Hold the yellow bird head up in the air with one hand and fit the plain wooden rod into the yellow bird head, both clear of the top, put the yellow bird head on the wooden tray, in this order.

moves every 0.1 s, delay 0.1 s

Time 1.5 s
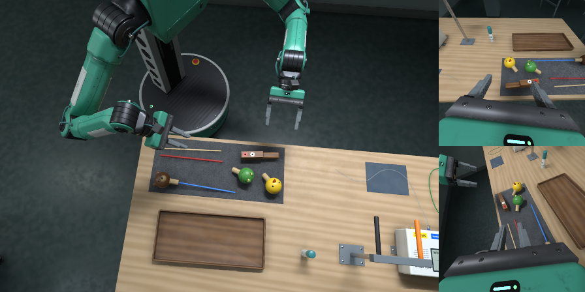C573 R475731323573568489477509403026e368753347 L554738337490558419403512521088e576743468

R511549512497494503500 L498528457502492504500
R511550511497494503500 L498528457503492504500
R511550511497494504500 L498527457503493504500
R510546510498494504500 L498525460502493504500
R509540509498495503500 L499523465502494503500
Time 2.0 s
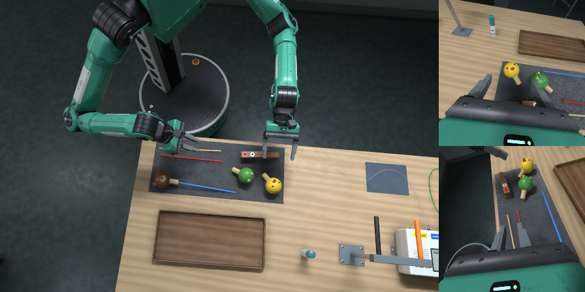C573 R482759329569572494489503401026e366762359 L552754313496562422400504509088e563743448

R507531508498496502500 L499518473501495502500
R505523506498497502500 L499512480501496502500
R503513504499498501500 L500506489
R501504502 L500501497500499500500
L501499501
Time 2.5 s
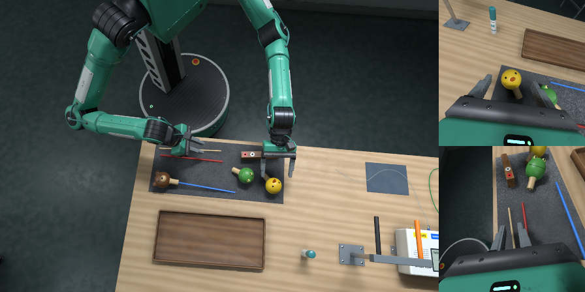C573 R485773331567574497495500400026e366765363 L552762301498564423400500502088e553739436

hold
hold
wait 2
L500498502
R500498502 L500497503
hold
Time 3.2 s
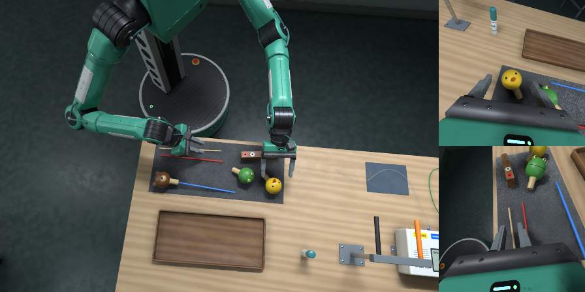C573 R484773331567574497495500400026e366765363 L552761301499564423400500502088e553739436

R500498502 L500498502
hold
hold
L499504497
R500500501 L498511493
R502506502 L497517488
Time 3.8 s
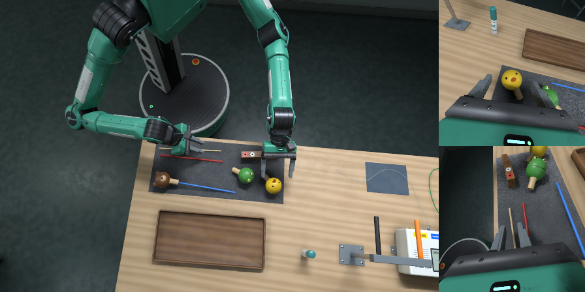C573 R485772332567574496495500400026e366765363 L552764299499564423400500502088e551739435

R505512503500499500500 L497521486
R507515503 L498520486
R508515502 L499518489
R507513501 L500514492
R505510501 L500510495
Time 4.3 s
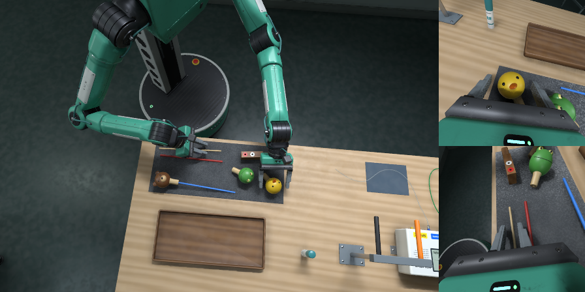C573 R488780332567574497496500400026e368767364 L551774292498564423400500502088e544736428

hold
R501500502 L499500501
hold
R500500502500500500474 L500499502500500500460
R500500501 L500498502500500500460
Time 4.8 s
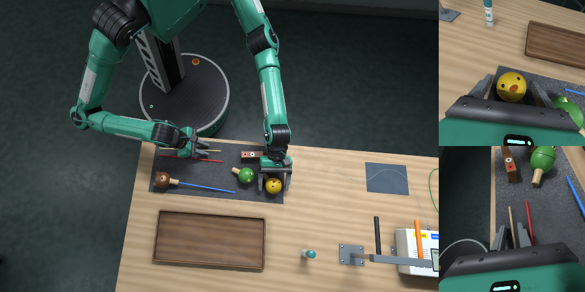C573 R489781332567574497496500400026e369768365 L551776291499564423400500502088e541735426

L500498502499500500460
L500499501499500500460
L500499501500500500490
L500499502500500500490
L500499502500500500490
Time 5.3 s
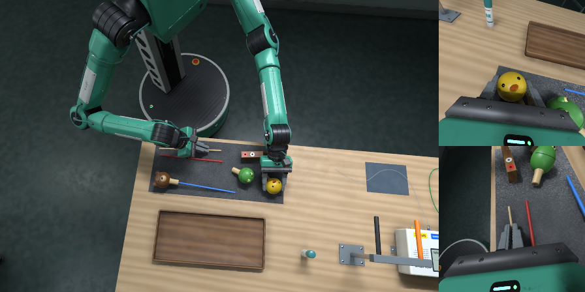C573 R489781333567574497496500400005e369768365 L551776291498564423400500502058e541735426

hold
hold
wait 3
R499491501 L499489502
R499480501 L500478504500499500500
R501466500499500500500e508495484 L501464506500497502500
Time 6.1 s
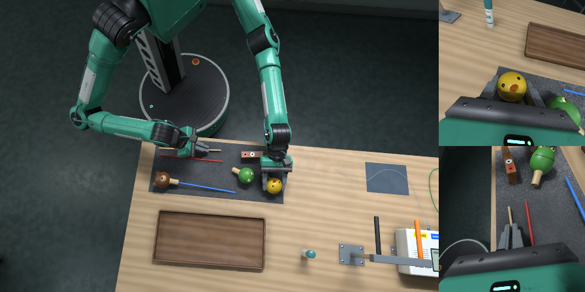C573 R489778332567574497496500400005e369767363 L551772291499564423400500501058e543735427

R505457499498501500500 L502455507500495504500
R512454496498503500500 L503455508499491506500
R518454493498504500500 L505463509499487509500e514490504
R523456490497505500500 L506469509499486510500e512490503
R527458489496505500500 L506472509500486510500e508491502
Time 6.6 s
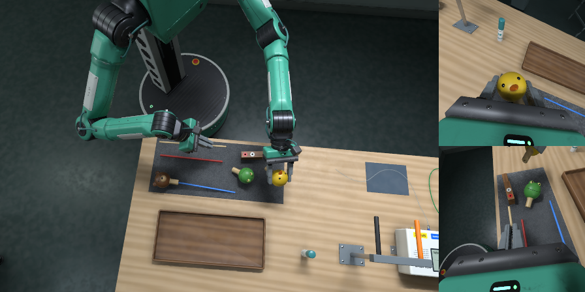C573 R495757329567574492491497400005e378764351 L553753294504563423402489485058e550732430

R530460488495506500500 L505473509500485510500e507491502
R533463487495507500500e553491472 L505472509499485510500e509487501
R535467486495507500500e555491477 L505473510499485510500e508487500
R536470485495507500500e553489481 L506473510500486510500e507485499
R534476485495507500500e548489486 L505476508500487510500e507483499
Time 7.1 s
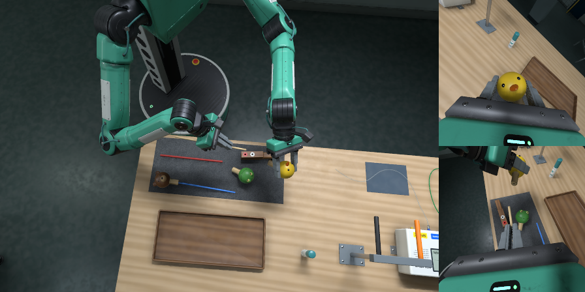C573 R512738322564573477479488403005e404759336 L556739299513564425413471460058e556726431

R531481488495506500500 L504479507499489508500e505486498
R523487491496505500500 L502484506500492505500
R515491495497503500500 L501488505500495504500
R507495498 L500494503500497502500
hold
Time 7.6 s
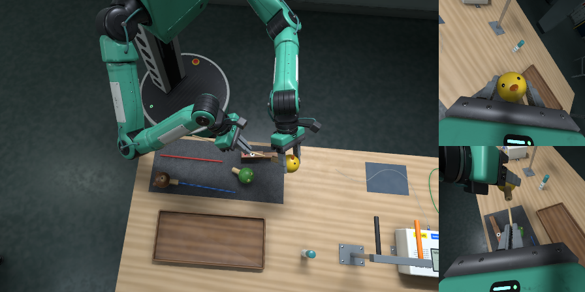C573 R526730316561572467471481406005e423754330 L558731301517566427425461447058e558721431

hold
hold
R500499502500501500500
hold
hold
hold
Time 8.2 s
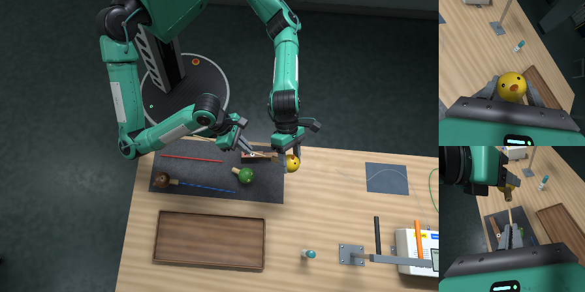C573 R526730316561572466470481406005e424753330 L558731301518566427425461446058e558721431

hold
R504499499500499500500
R508499497 L500498502
R509499497
R507498498
R505498499
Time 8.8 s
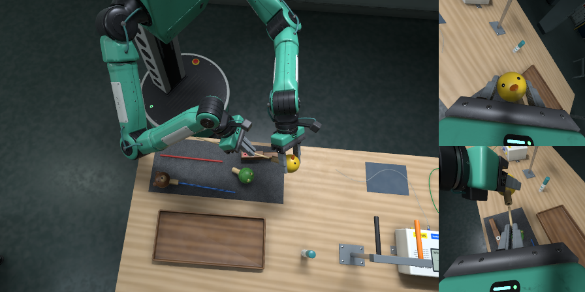C573 R529730314561572467471482406005e426753330 L558731301518566427425461446058e558721431

R504498500
R504499500
R504499500
hold
hold
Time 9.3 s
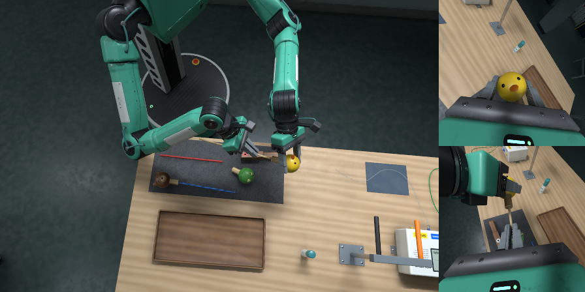C573 R531730313561572467471482406005e428752330 L558731301518566427425461446058e558721431

hold
hold
R505498500
R509498499
R510499499
R510499498
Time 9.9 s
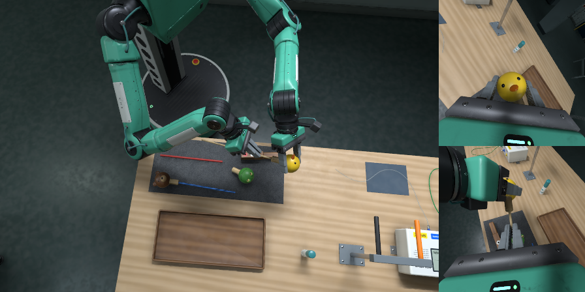C573 R534730313561572467471482406005e430752330 L558731301518566427425461446058e558721431

R511498498
R511498498
R512498497
R513498497499500498500
hold
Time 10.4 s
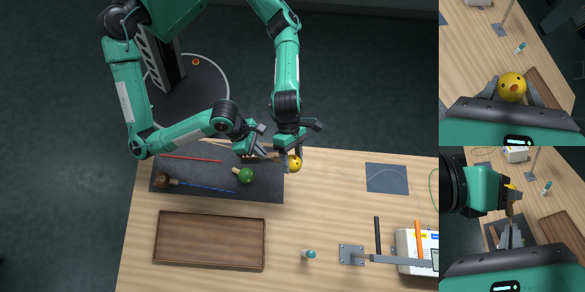C573 R538730311560573467471482406005e434750330 L559731301519566427426461445058e558720431

hold
hold
R501498501
R498498502
R495499503
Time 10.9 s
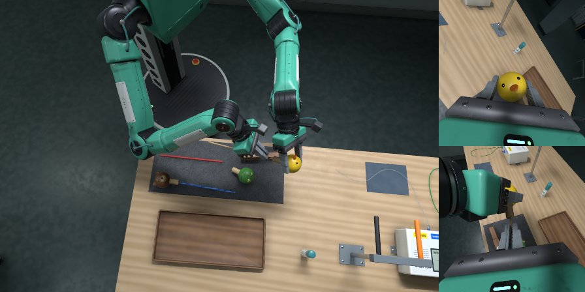C573 R539730311561572467471481406005e435750330 L559731301519566427425461446058e558720431

R495499503e497505503
R496499502
R498499502
R499499502
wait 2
L501499502499500500529
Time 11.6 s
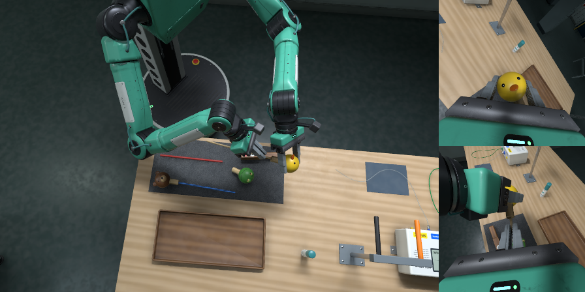C573 R537730312562571467471481406005e433752330 L557731301518566427425461446058e558721431

hold
hold
hold
L499495505
L497490511
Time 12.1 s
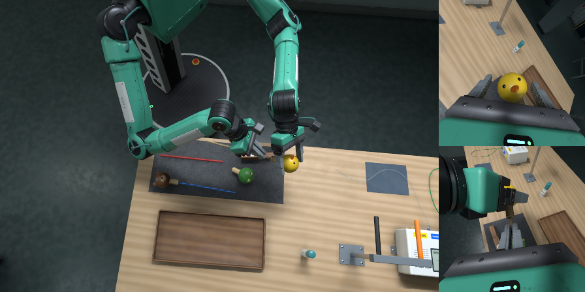C573 R537730312562572467471481406005e433752330 L558731302518566427425461447087e559721431

L496482520
L494475529
R498500497 L491471536
R494502489500499499500 L489472540
R488506479501498499500 L489475540
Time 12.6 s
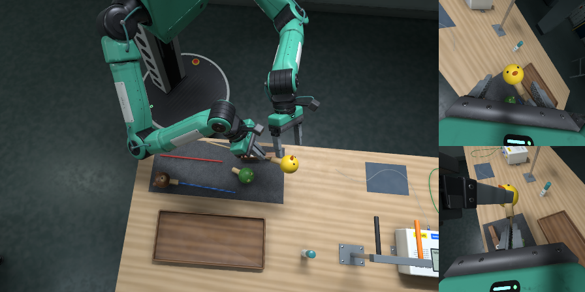C573 R536731310562571467471481406005e433752330 L554720315518565426425461447087e566721438

R483509468502497499500 L490479537
R481511460502497498500 L492485530
R479512457502497498500e477500499 L495490521
R479513457502497498500e480500499 L497494513
R479513457502496498500e483497498 L499496506
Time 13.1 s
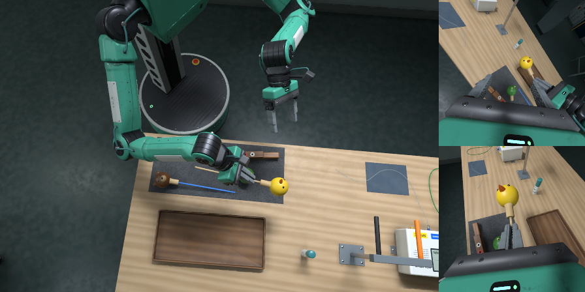C573 R527737291565571474476486404005e420751329 L550711330518565426425461447087e573721445

R478512457502496498500e486495497
R478512457501497498500e489494497
R479512457501497498500e494494496
R479512457502497498500e498492495
R479512458502497498500e502491494 L500499502
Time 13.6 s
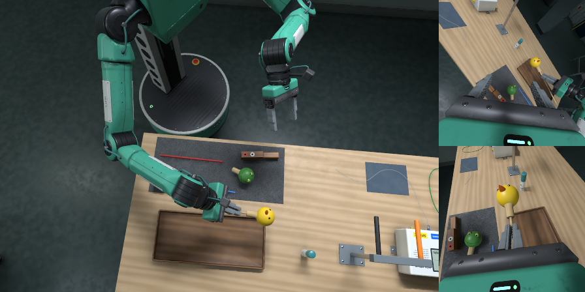C573 R516745266569570482483491402005e412749327 L550711331518566427425461447087e573721446

R479512457502497498500e506489493
R479515459501497499500e509489492
R480521462501497499500
R485528470501498499500
R491533482
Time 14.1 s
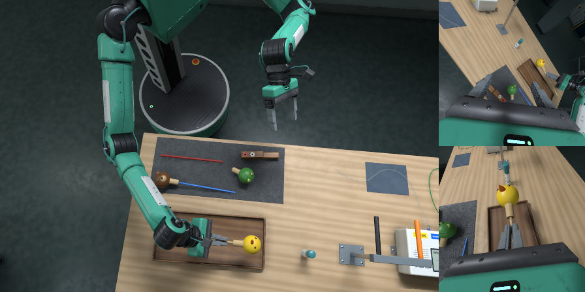C573 R505757242572569490490496401005e415743323 L550711331518566427425461447087e573721446

R496531493500500500500
R498523499
R499513501
R500505502
hold
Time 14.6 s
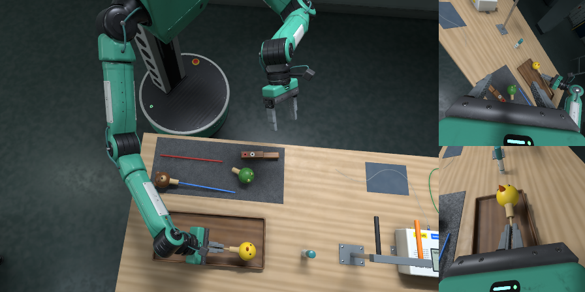C573 R504768240572569490490496401005e416745324 L550711331518566427425461447087e573721446

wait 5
R499497502
hold
hold
hold
R500504501
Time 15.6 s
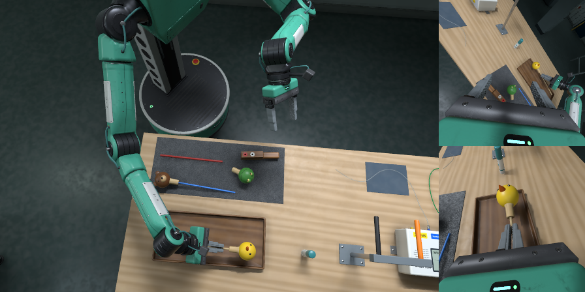C573 R503768240572569490490496401005e416745324 L550711331518566427425461447087e573721446

R500511502
R500515502
R500514501
R500511502
R500507502
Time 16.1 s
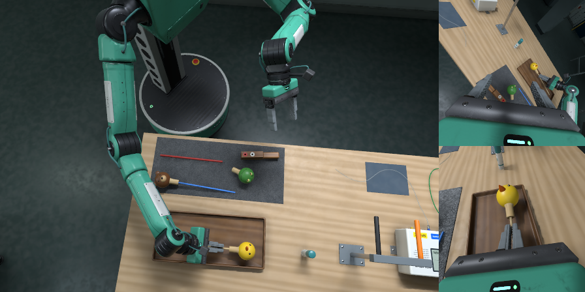C573 R504774240572569490490496401005e417746325 L550711331518566427425461447087e573721446

R500503502
hold
hold
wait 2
R500499501
R500500501500500500525
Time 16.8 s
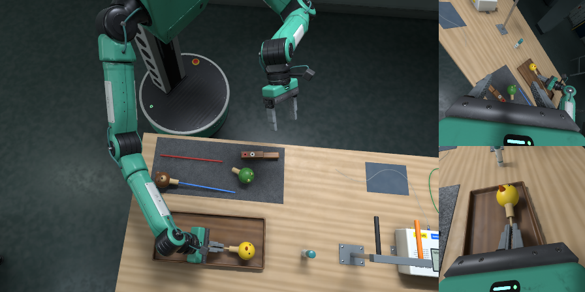C573 R504777240572568490490496401005e417747326 L550711331518566427425461447087e573721446

R500501502
hold
hold
R499496501e506500500
R495489502
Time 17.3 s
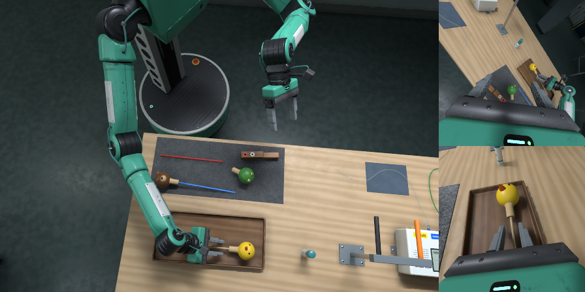C573 R504777240572568490490496401030e417747326 L550711331518566427425461447087e573721446

R490481503
R483469504
R479459505
R478452505
R480451505500499500500e489486493
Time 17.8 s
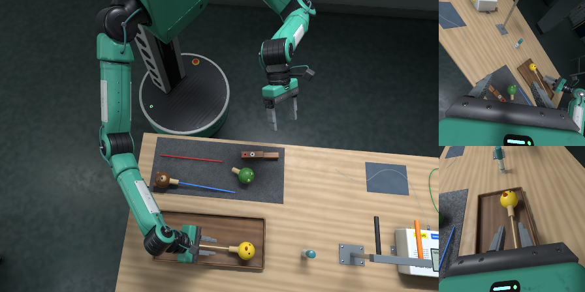C573 R496763241572568489489496401030e410745325 L550711331518566427425461447087e573721446

R483454504
R486460503
R489471503
R493480503
R497490502
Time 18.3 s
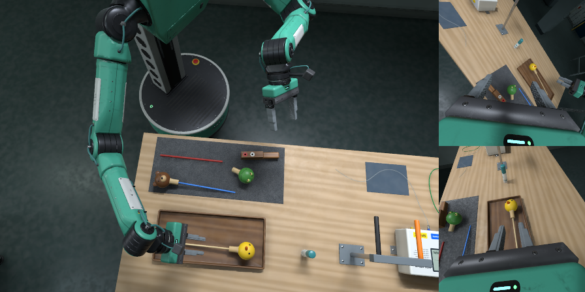C573 R488743242572569490490496401030e403738322 L550711331518566427425461447087e573721446

hold
hold
R500498502
hold
hold
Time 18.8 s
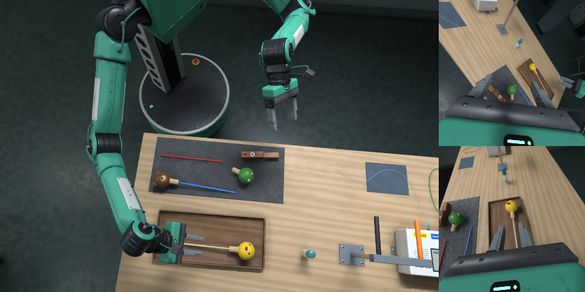C573 R488741242572568490490496401030e403737322 L550711331518566427425461447087e573721446

hold
hold
hold
hold
hold
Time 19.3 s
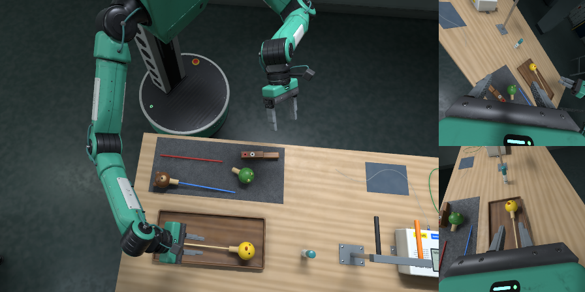C573 R488741242572568490490496401030e403737322 L550711331518566427425461447087e573721446

done
